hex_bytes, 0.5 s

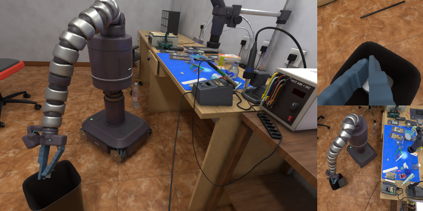R -464 685 460, 0 77 -64, -100 1 1, 0. Camera 1072, 4 51 86, 100 -8 0

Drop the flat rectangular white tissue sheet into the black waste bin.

80D7F780F8028007FEFF3
